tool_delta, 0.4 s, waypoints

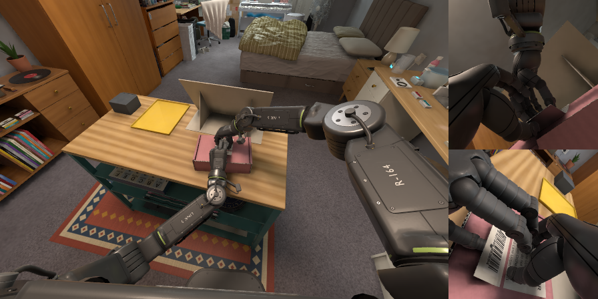R -1 519 478, -2 100 1, -91 -2 40, 29, tips 13 18 104, 18 60 105, 3 60 105, -10 60 102, -23 62 92. L -2 496 438, 6 42 91, -2 91 -42, 37, tips 10 -13 103, 20 -62 106, 5 -63 106, -9 -34 52, -18 -33 46. Base. Camera 1405, 0 75 66, 100 0 0

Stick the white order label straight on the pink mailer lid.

R500498507500500500491t500510498i500496499m500498499r500500500l500500500 L500501503500500500533t506523498i500490500m500491499r500501503l501500501
